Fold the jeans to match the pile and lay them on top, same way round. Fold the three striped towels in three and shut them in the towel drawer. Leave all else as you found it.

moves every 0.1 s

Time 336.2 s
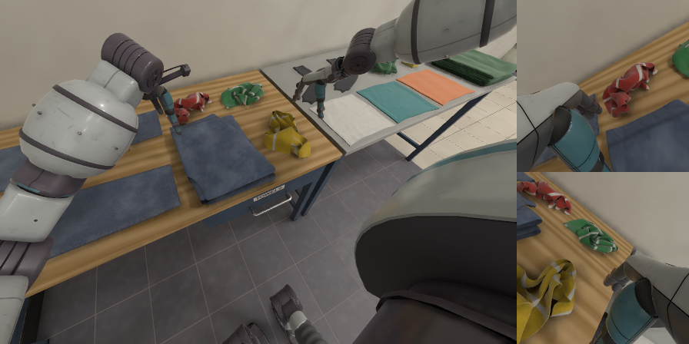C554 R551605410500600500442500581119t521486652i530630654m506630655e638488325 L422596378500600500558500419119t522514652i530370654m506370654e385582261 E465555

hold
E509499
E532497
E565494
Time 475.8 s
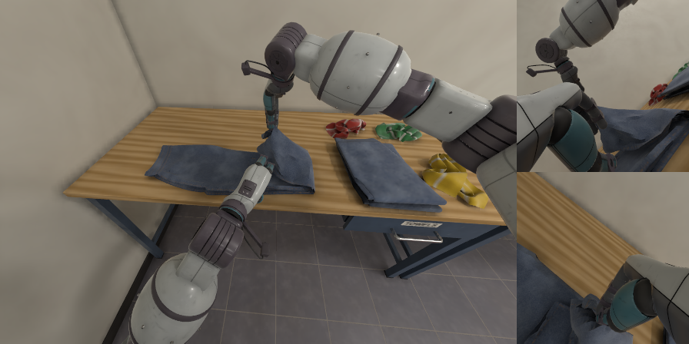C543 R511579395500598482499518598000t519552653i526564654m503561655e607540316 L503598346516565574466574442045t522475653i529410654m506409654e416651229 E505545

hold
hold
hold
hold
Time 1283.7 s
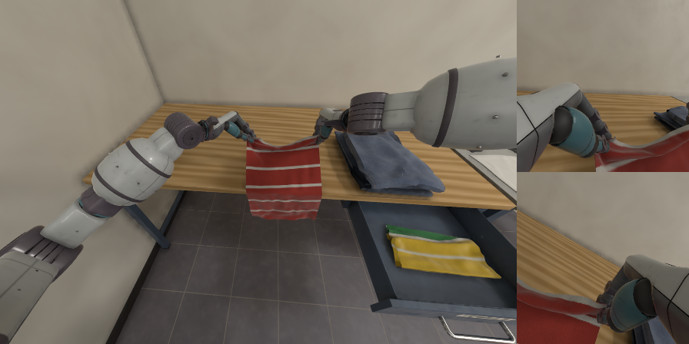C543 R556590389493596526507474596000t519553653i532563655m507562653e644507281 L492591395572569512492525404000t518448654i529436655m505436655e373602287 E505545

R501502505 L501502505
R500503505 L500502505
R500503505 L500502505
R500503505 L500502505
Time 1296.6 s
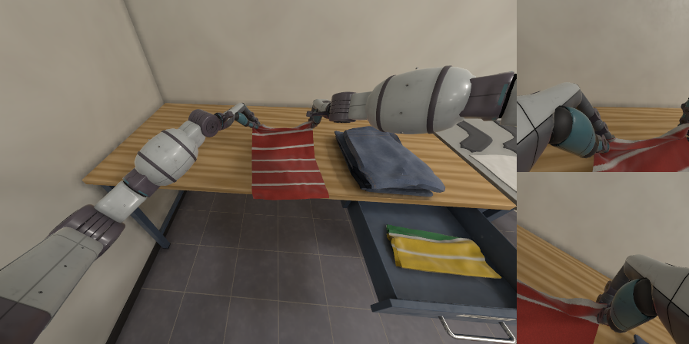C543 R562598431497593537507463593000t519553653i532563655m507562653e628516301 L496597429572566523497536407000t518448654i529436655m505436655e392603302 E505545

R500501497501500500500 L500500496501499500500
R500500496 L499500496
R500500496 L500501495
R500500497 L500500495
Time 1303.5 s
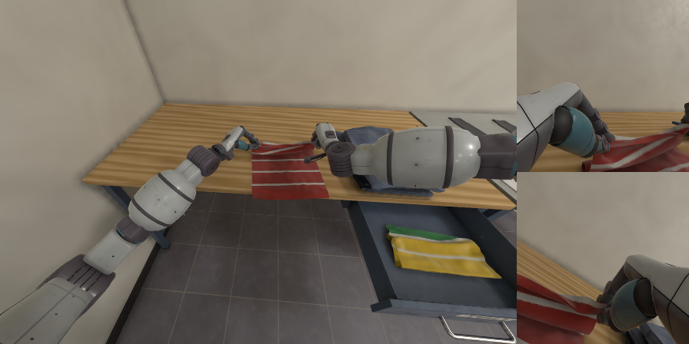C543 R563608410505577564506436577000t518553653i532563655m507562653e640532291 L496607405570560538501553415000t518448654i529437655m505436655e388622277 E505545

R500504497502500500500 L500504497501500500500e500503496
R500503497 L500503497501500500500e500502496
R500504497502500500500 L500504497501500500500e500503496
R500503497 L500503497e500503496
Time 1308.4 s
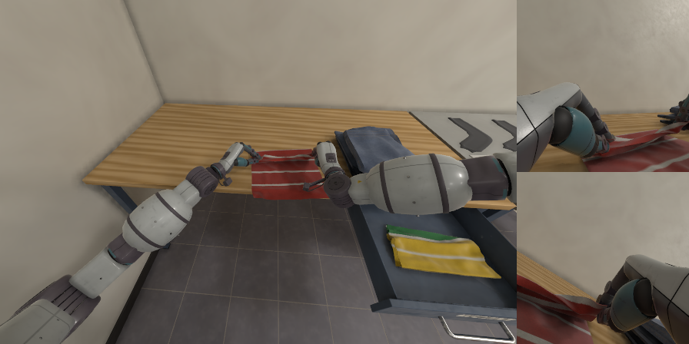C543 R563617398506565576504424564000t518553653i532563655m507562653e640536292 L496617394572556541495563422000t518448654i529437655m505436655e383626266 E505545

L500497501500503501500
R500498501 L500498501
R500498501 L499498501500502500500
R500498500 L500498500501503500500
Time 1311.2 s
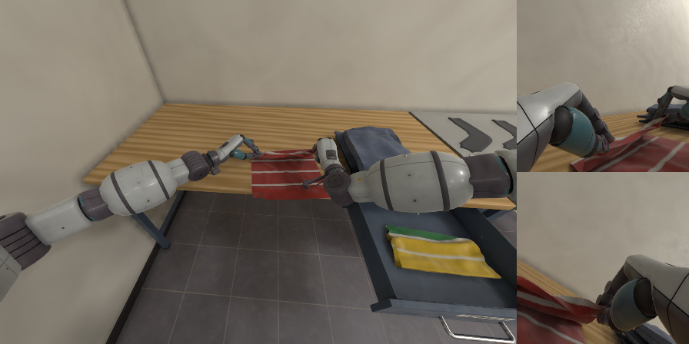C543 R563612399507562578505422562000t518553653i532563655m507562653e640535292 L497612395577559525474565429000t518448654i529437655m505436655e364589288 E505545

R500499500501500500500 L500499501500502501500
L500499500500503501500
R500500500
L500499501500502501500
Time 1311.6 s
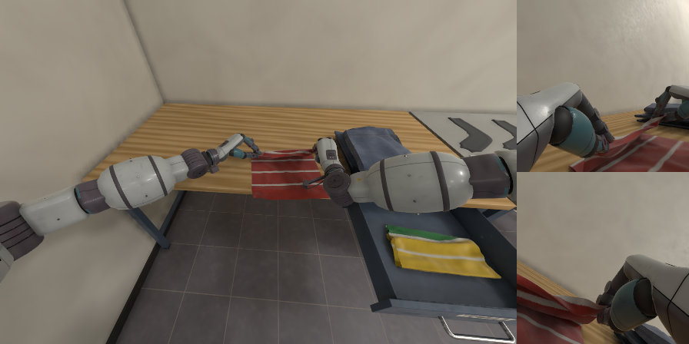C543 R563612399507561579505421561000t518553653i532563655m507562653e640536292 L497611395577559524472565429000t518448654i529437655m505436655e363583291 E505545

R499499500 L500500500500503501500
hold
L500500500500502500500
R500500500501500500500 L500500500500502500500
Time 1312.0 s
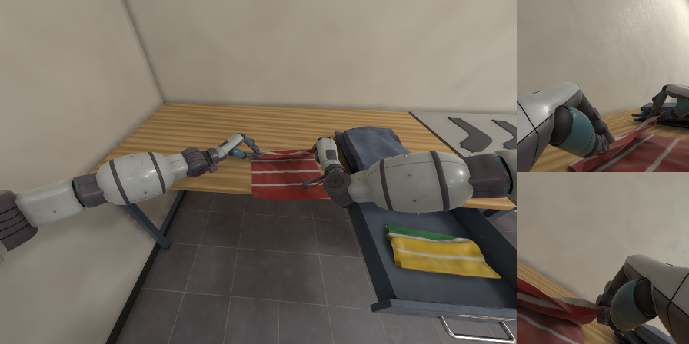C543 R563612399507561579505421561000t518553653i532563655m507562653e640535292 L497611395577560521469565431000t518448654i529437655m505435655e362577294 E505545

hold
L500500500500501501500
hold
hold
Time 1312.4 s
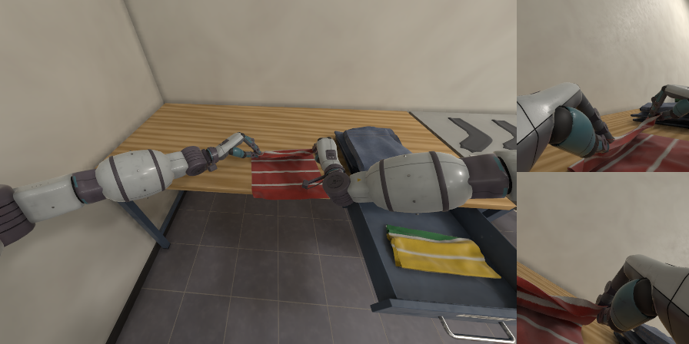C543 R563612399507561579505420560000t518553653i532563655m507562653e640536292 L497611395577560520467565431000t518448654i529437655m505435655e362574295 E505545

hold
L500500500500501500500
R500499500 L500500501500502500500
L500499501501502500500
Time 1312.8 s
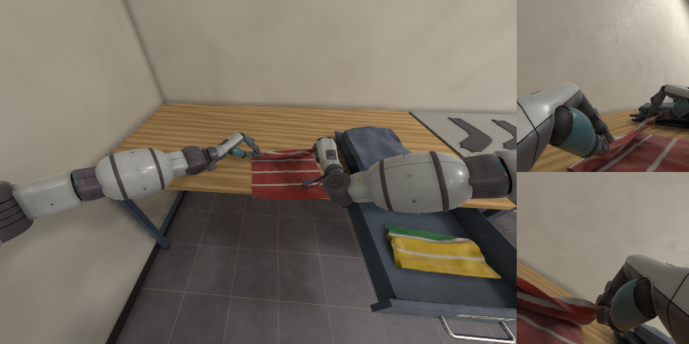C543 R562612399507561579505420560000t518553653i532563655m507562653e640536292 L497611396578560519466565432000t518448654i529437655m505435655e362572296 E505545

L500499500501502501500
L500500500500503501500
R500499500 L500499501500503501500
L500499501500502501500
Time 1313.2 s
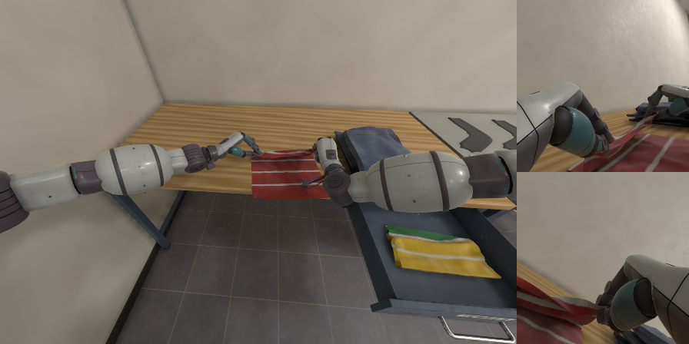C543 R562611399507561579505420560000t518553653i532563655m507562653e640536292 L497611396578561517463565434000t518448654i529437655m505435655e362567299 E505545

R500500501501500500500 L500500500500502501500
L500500500500502500500
R500499500 L500499501500503500500
L500499500501503501500
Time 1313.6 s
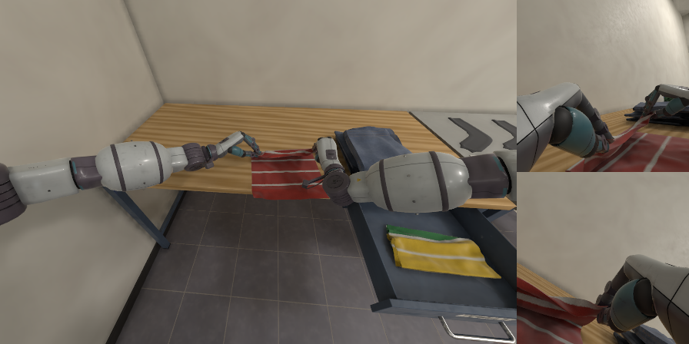C543 R563611400507560580505420560000t518553653i532563655m507562653e640536292 L497611396578561515461565435000t518448654i529437655m505435655e363563301 E505545

L500499501501502501500
L500500500500502501500
L500500500500502501500
R500500501501500500500 L500499501500502501500
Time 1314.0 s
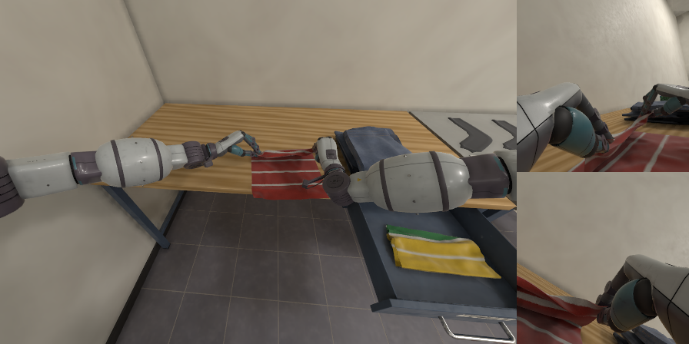C543 R563611400507560580505420560000t518553653i532563655m507562653e640536292 L497610396577562513458565437000t518448654i529437655m505435656e364559303 E505545

L501500500500503500500
R500499500 L501499500500503500500
L500500501500502501500
L499499501501502501500
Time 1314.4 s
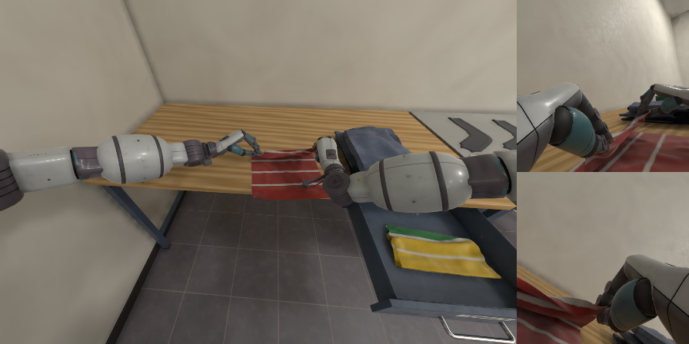C543 R563611400507559580505419559000t518553653i532563655m507562653e640536292 L497610396577562510456565438000t518448654i529437655m505435656e365556305 E505545

L499500501501502501500
L500500501500502501500
L501499500500503500500
R500499500501500500500 L501499500500503500500
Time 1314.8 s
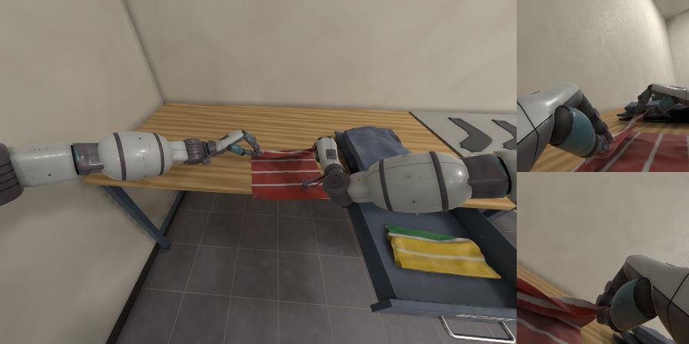C543 R563611400507559580505419559000t518553653i532563655m507562653e640536292 L497610396577563508453565440000t518448654i529437655m505435656e366554306 E505545

L500499501500502501500
L500500500500502501500
R500500501 L500499500501502501500
L500500501501503501500
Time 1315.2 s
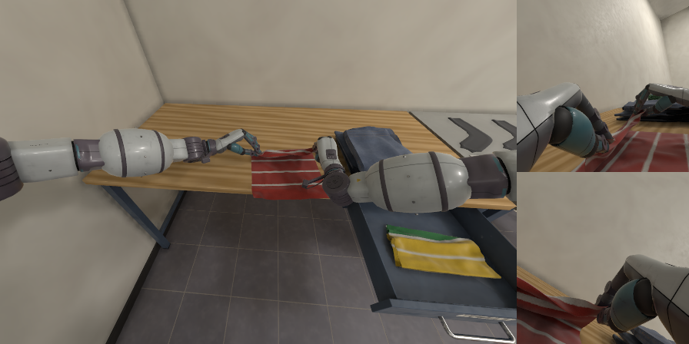C543 R563610400507559581505419558000t518553653i532563655m507562653e639536292 L497610396577564506451565442000t518448654i529437655m505435656e367551308 E505545

hold
L500499500500502500500
R500499500501500500500 L500499500500502501500
L500499501500503501500
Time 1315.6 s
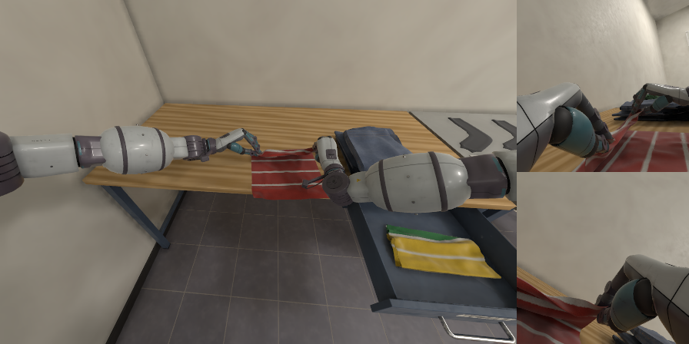C543 R563610400507558581504419558000t518553653i532563655m507562653e639536292 L497610396576564504448565444000t518448654i529437655m505435656e368549309 E505545

hold
L500500501500502500500
L500500500501503501500
L500499500501503501500
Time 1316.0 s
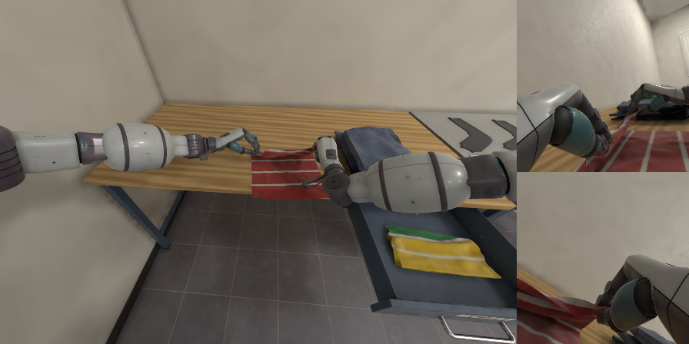C543 R563610400507558581504419558000t518553653i532563655m507562653e639536292 L497609396576565501446565447000t518448654i529437655m505435656e370547310 E505545

R500499500
L500500500500502500500
R500499500501500500500 L500500501500503501500
R500500500 L500500501500503501500
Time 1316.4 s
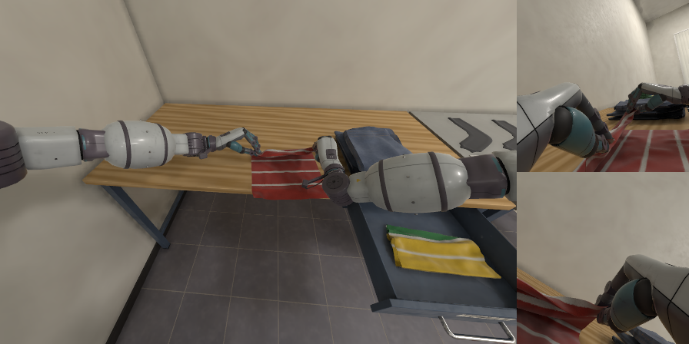C543 R563610400507558581504418557000t518553653i532563655m507562653e639536292 L497610396576565499444564448000t518448654i529437655m505435656e371545312 E505545

hold
L500500500501502500500
L500499500501503501500
R500499500
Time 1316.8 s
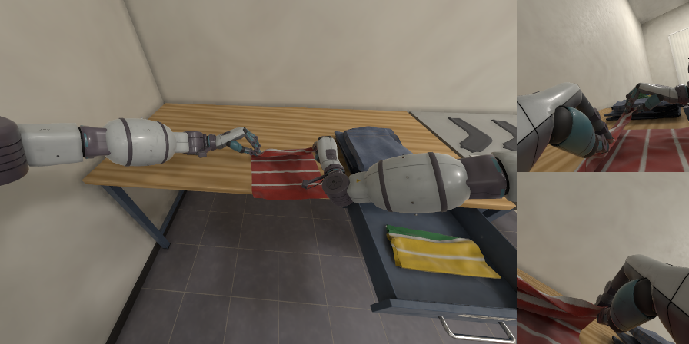C543 R563610400507557582504418557000t518553653i532563655m507562653e639536292 L497609396575566497441564451000t518448654i529437655m505435656e372544313 E505545

L501500500500502501500
R500500500501500500500 L500500501500503500500
L500499501
L500500501500501501500
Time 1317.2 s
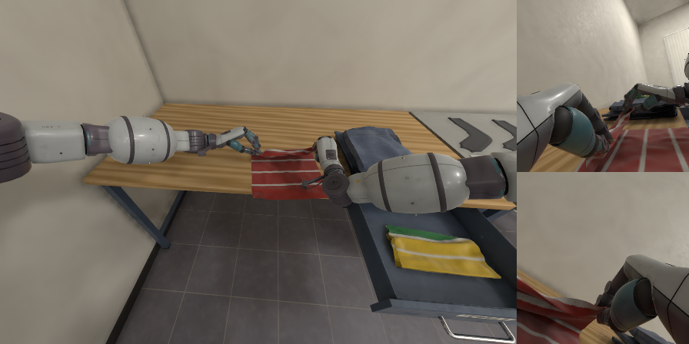C543 R562610400507557582504418557000t518553653i532563655m507562653e639537292 L497609396575566495440564453000t518448654i529437655m505435656e373543314 E505545

hold
R500499500
hold
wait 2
L500500500500501500500
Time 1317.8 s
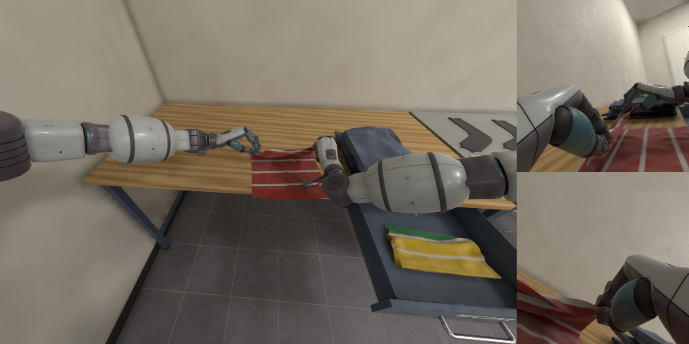C543 R562610400507557582504418556000t518553653i532563655m507562653e639537292 L497609396574567495439564453000t518448654i529437655m505435656e374542314 E505545

L500499500501502500500
L500499500501503500500
hold
L501500500500502501500
